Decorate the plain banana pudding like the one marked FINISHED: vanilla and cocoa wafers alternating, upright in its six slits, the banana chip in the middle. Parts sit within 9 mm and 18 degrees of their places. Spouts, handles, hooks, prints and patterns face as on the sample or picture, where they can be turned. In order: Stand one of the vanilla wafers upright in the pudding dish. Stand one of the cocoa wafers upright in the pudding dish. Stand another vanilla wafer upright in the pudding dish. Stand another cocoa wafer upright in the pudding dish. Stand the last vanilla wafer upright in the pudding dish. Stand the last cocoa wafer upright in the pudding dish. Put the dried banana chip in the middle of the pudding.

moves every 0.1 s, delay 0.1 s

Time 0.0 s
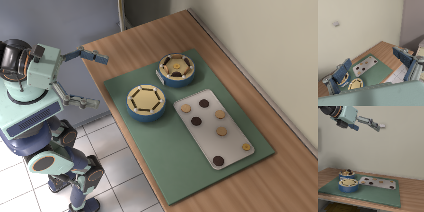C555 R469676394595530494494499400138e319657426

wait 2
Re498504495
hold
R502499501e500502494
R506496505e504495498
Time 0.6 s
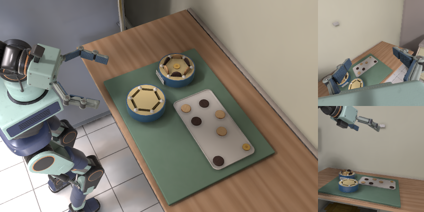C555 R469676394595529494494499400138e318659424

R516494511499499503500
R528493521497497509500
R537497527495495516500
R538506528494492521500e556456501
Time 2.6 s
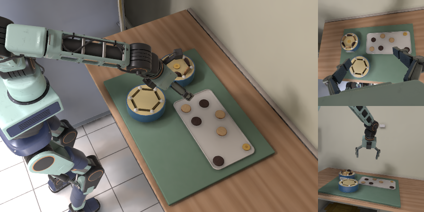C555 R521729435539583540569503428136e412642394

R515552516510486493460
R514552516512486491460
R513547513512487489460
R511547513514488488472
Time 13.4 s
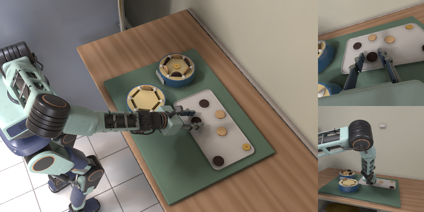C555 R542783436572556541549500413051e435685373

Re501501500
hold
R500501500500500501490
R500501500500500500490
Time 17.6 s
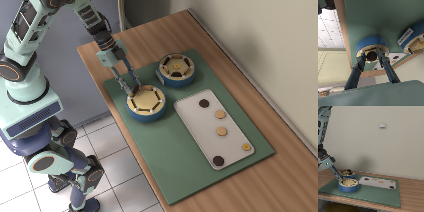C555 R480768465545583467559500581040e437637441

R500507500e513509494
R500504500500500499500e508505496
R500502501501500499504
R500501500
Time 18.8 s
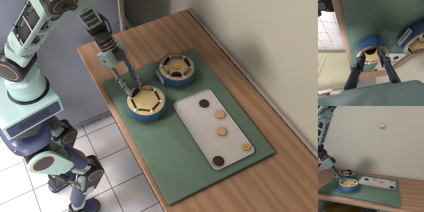C555 R480768465544584469561497579044e439639437

R528485486522518501500
R534488483523520501507e478494470
R540492481523519501500
R543494479522519500500
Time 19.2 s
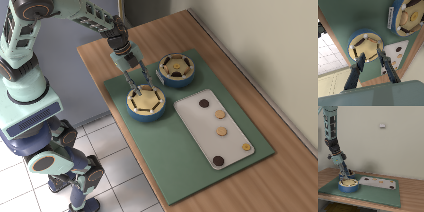C555 R494762459536592487581476554048e427634425

R544497477521518499500
R545499476520518499500
R544502476519517499500
R545503476520516499500
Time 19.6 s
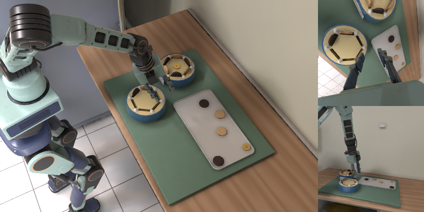C555 R513761449535593506591464520051e429642407

R545505476521515499500
R544506476522515498500
R542508478523514498500
R541509478524514498500
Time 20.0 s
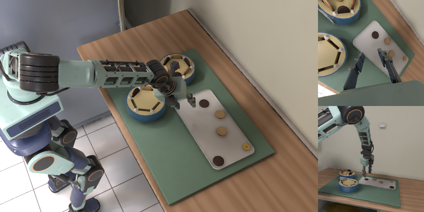C555 R533763438540587528592462486051e433660387

R539510479525513498500
R537511480526512498500
R534513483527511498500e500570477
R530515484528511498500e502563486
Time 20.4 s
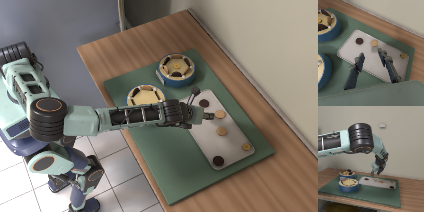C555 R550767429549571550586473456051e434688372

R523513489525508498500e504541496
R517512491522506499500e511518505
R516512493519505499500e517507511
R516515494516505499500e522505515
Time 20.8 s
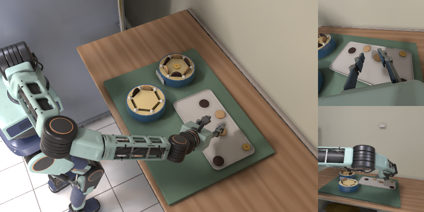C555 R559773423556549567580491440051e437707369

R515516495513504500500e523505518
R511511497507502499500e518502515
R506506500502501499500e510501508
Re502499502
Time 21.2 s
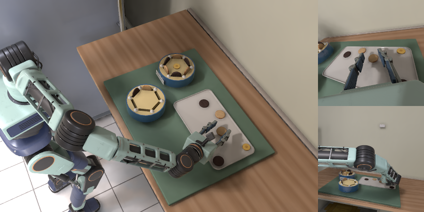C555 R565779421559538571577500436051e447709376

R500501500
hold
hold
hold
R501503502e504499503
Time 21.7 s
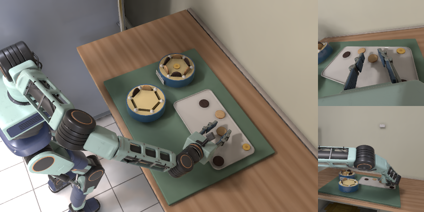C555 R565779421559538571577500436051e447709377

R502506503e507501505
R502510503501500500500e507502507
R502512502e509502509
R502509500500500499500e506501507
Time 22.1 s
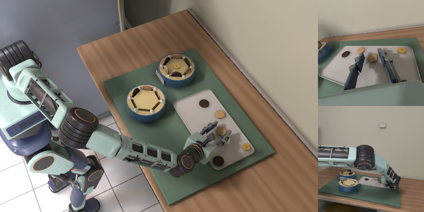C555 R565782422559538571577501436051e449709379

R501505500e504501504
hold
hold
R500500500500500500488
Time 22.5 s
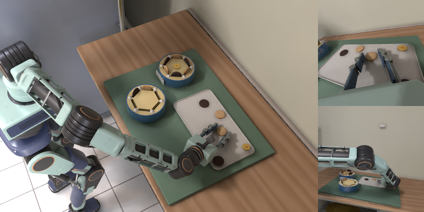C555 R566784422560537571577500436051e451710381

hold
hold
hold
hold
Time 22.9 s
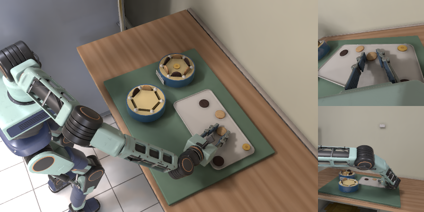C555 R566784422560537571577500436040e451710381

hold
R498495501499500500500
R496489502497499499500
R489482504489496493500
R482478506480492488500
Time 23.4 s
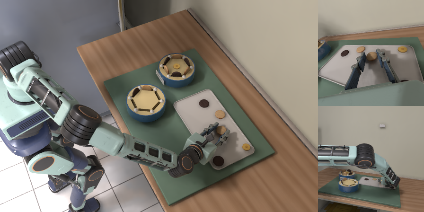C555 R565782423559538571577498436040e451707380

R475478509475488485500
R473481510473486485500
R470484510473485485500
R467484511474485486500
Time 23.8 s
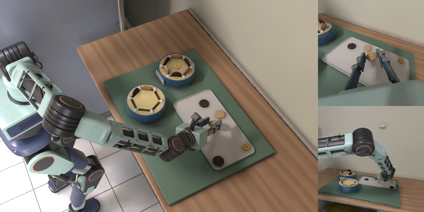C555 R554772427558551563581457460040e439685376

R463484512475483486500
R461485512475482487500
R460488512476482489500
R460489513477482490500
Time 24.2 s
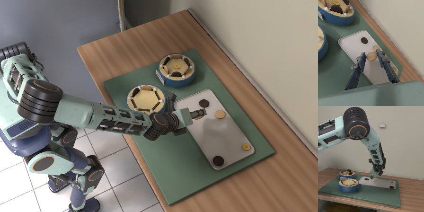C555 R539766431556561556575434497040e430672377

R459489513476480490500
R458490512477479491500
R458491512477479491500
R459492512478478492500
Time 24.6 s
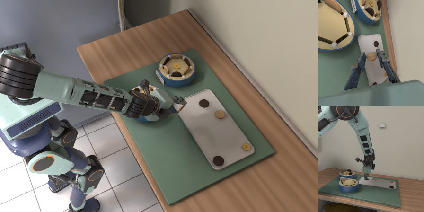C555 R522762437552572547559431541040e420656383

R460494511478478493500
R460496511478477494500
R461497511478476495500
R464498510478475496500
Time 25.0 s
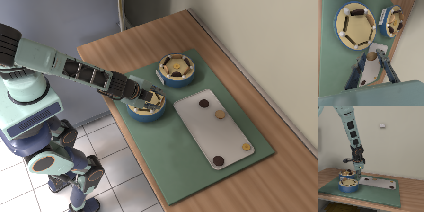C555 R503759442547580537530446579040e411642395

R466499509478474496500
R469501508479473497500
R473504507480474499500
R476506506481474500500
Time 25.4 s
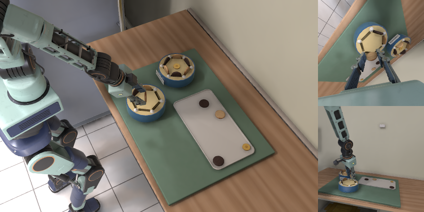C555 R488759446541588525493476597040e404631411

R480510506485478500500
R485513504489485500500
R492511502494492501500
R497507501
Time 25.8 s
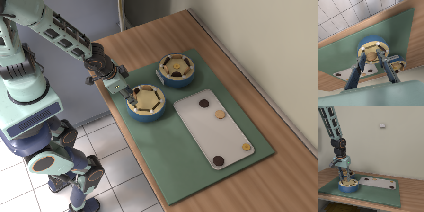C555 R479763448535593516462499592040e405627423

hold
R500501500
hold
hold
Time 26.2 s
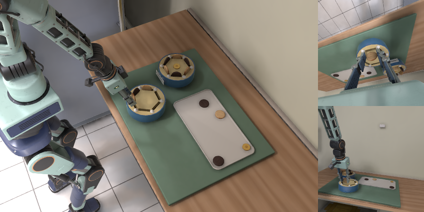C555 R478765448534593515460500592040e407628424

hold
R500502500500500499500
R500505500
R500508500
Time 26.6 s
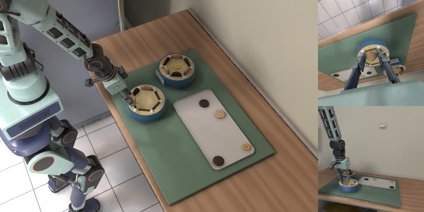C555 R478766448534593515460500592040e407628424

R500510500
R500510500
R500508500
R500505500
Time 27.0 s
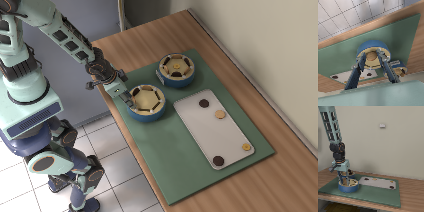C555 R479770448534593515460500592040e412629425

R500502500500500500505
hold
hold
hold
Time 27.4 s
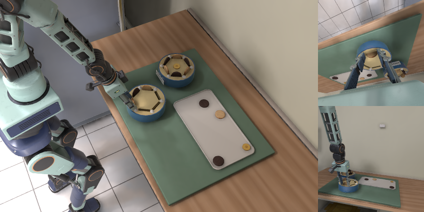C555 R479771448534593515460500592045e413629425

hold
hold
R501495499500499500500
R503489496498496499500
R511484489492487498500e490495502
